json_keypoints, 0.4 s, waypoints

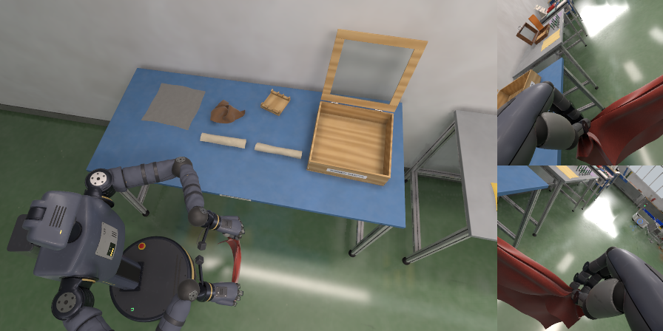R 610 -176 1087, 14 5 -99, 99 -4 14, 0, tips 15 44 122, 23 55 125, 3 53 124, -12 49 122, -27 51 109. L 620 27 1088, 13 -5 -99, -99 4 -14, 0, tips 22 -50 121, 16 -56 127, 5 -45 122, -12 -47 122, -28 -49 109. Base. Camera 712 -308 2341, -3 47 -88, 100 -1 -4
{"right": {"points": [592.3, -181.3, 1206.1, 599.7, -175.1, 1086.1, 619.5, -176.0, 1088.9], "thumb": [15.2, 43.9, 122.3], "index": [22.6, 55.3, 125.5], "middle": [3.4, 53.1, 124.0], "ring": [-12.0, 49.0, 121.8], "little": [-27.4, 50.9, 109.3]}, "left": {"points": [604.2, 33.1, 1207.0, 610.3, 27.1, 1086.9, 630.1, 26.3, 1089.6], "thumb": [21.6, -50.0, 120.8], "index": [15.9, -56.0, 126.7], "middle": [4.7, -45.3, 122.3], "ring": [-12.5, -47.1, 121.8], "little": [-27.8, -48.9, 109.4]}, "base": [0.0, 0.0, 0.000]}

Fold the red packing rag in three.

{"right": {"points": [593.1, -180.9, 1206.3, 599.5, -174.7, 1086.2, 619.3, -175.4, 1088.9], "thumb": [18.6, 63.9, 112.1], "index": [19.7, 40.5, 118.4], "middle": [4.4, 48.4, 121.2], "ring": [-12.0, 49.9, 121.8], "little": [-27.2, 51.8, 109.3]}, "left": {"points": [604.0, 33.6, 1207.1, 609.7, 27.5, 1087.0, 630.4, 26.7, 1089.8], "thumb": [18.4, -66.5, 112.0], "index": [20.0, -35.8, 119.1], "middle": [4.1, -44.1, 121.5], "ring": [-12.5, -47.0, 121.8], "little": [-27.6, -49.7, 109.4]}, "base": [6.0, -0.6, -0.200]}
